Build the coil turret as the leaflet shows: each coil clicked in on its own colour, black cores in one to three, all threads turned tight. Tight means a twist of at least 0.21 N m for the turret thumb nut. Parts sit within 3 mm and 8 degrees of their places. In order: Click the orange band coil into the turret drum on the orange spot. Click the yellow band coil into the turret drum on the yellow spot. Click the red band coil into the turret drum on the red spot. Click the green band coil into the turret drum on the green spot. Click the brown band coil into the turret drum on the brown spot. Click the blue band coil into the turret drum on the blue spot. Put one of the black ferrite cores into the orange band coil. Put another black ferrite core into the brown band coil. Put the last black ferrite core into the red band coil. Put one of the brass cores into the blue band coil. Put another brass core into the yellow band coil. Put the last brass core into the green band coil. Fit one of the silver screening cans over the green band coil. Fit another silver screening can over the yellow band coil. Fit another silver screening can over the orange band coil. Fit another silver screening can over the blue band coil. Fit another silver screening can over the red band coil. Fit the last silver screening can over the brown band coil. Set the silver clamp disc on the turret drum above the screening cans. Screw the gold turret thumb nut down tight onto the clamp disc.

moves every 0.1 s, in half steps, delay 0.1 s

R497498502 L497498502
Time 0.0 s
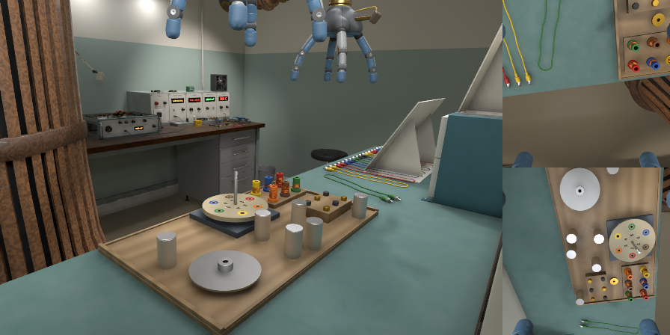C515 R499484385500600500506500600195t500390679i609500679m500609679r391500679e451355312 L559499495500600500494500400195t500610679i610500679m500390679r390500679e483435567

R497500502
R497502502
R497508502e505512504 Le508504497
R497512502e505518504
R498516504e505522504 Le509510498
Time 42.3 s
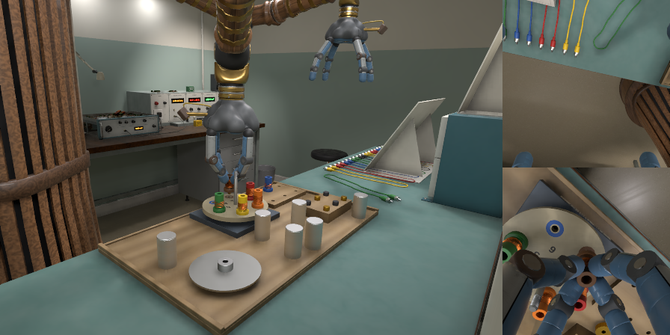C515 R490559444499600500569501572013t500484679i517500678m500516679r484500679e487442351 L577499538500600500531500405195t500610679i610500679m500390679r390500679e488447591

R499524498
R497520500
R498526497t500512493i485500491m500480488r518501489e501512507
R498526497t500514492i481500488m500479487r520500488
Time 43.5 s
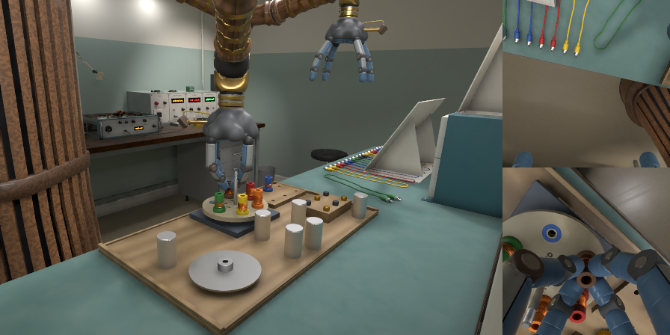C515 R490563444500600500569500572012t500483679i517500678m500515678r485499678e487444352 L577499538500600500531500405195t500610679i610500679m500390679r390500679e488447591

Rt500504498i494500497m500494497r506500497
R499492498t500499500i501500500m500501500r499500500
R497486500t500499500i501500500r499500500
R498476504t500498499i501500499m500501499r498500499
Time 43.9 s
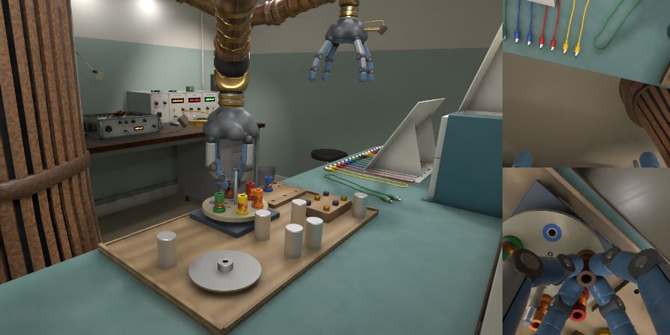C515 R490562444500600500569500572016t500482679i519499679m501517679r483499679e487444352 L577499538500600500531500405195t500610679i610500679m500390679r390500679e488447591

R498466514t500498499i502500499m500502499r498500499
R502464539500504500500t500495499i506500500m500507500r494500499e522486531
R509470564500508500500t500490500i512500501m500513501r488500501
R524484580500510500500t500490501r489501501
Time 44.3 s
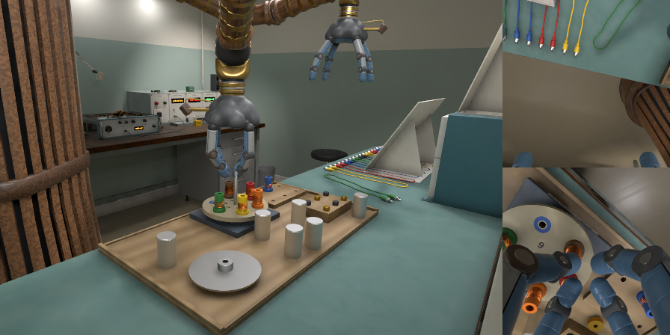C515 R490556448500600500570500571020t500479678i520499677m501519678r481499678e489441354 L577499538500600500531500405195t500610679i610500679m500390679r390500679e488447591

R542498586500512500500r492501501e530520578
R559508578500512500500e526520576
R569514565502512499500i501501500r498500500e519520566
R570518547502510499500e512518551
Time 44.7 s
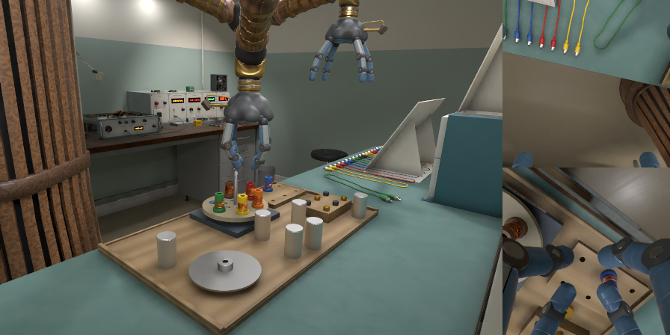C515 R502556468499600499577501564041t500469679i531499678m501530679r470500679e496444370 L577499539500600500531500405195t500610679i610500679m500390679r390500679e488447591

R565518528500508497500e508514539
R548514513500506497500e503512523
R528510503e501508514
R510506500502502499500
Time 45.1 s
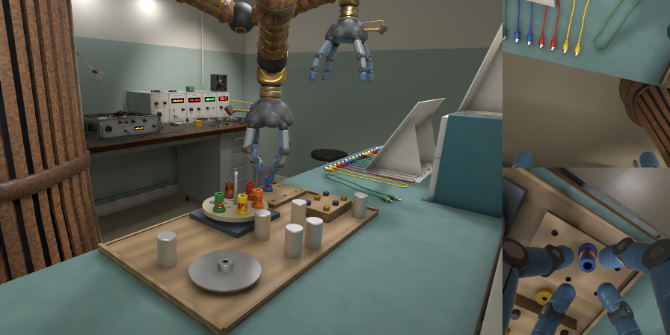C515 R514559474499600499580501560041t500469679i531500678m501530679r469500679e498447380 L577499538500600500531500405195t500610679i610500679m500390679r390500679e488447591

hold
R498498497
hold
hold
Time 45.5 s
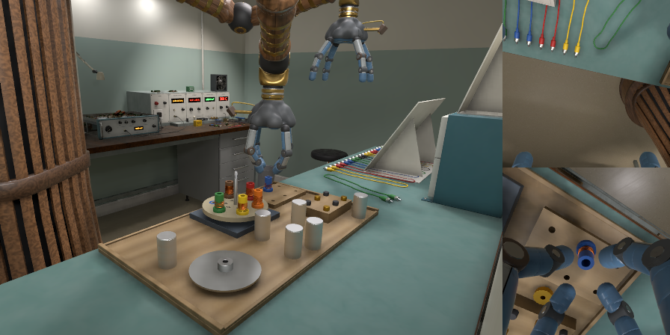C515 R515560474500600499581501559041t500469679i531500678m501530679r469500679e498448380 L577499538500600500531500405195t500610679i610500679m500390679r390500679e488447591

hold
R498518497t500506499i496500500m499494499r504500500
R496536498
R496538498t500506500m500495500r505500501
R498528497t500504500i496500500m500496500r505500500
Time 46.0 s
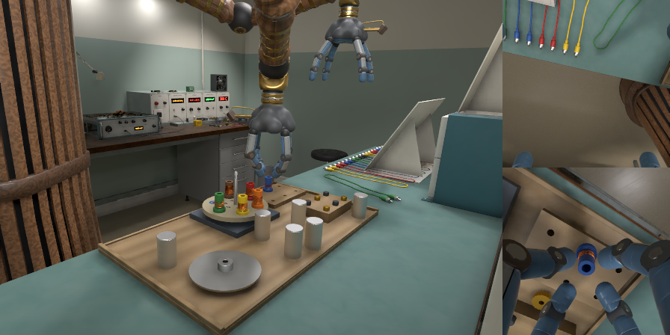C515 R515563474499600499581501559037t500472679i529500679m500528679r471500679e497451381 L577499538500600500531500405195t500610679i610500679m500390679r390500679e488447591

R498516497t500504500i496500500m500496500r505500500
Rt500505500i496500500m500495500r506500499
Rt500505500i496500500m500495500r506500500
Rt500505500i496500500m500495500r505500500
